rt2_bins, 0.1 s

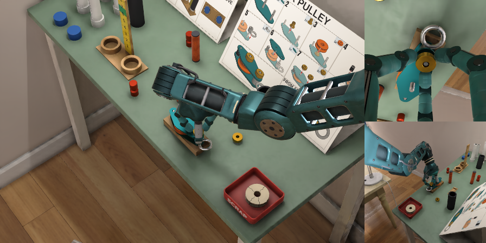R 545 79 65, -1 0 -100, 22 98 0, 28, tips 0 -22 152, 20 12 152, -20 11 152. Base. Camera -105 724 1316, 45 -41 -80, -70 -71 -3

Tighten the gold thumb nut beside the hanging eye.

0 128 129 128 128 127 163 201 128 128 128 128 128 128 128 128 128 128 128 128
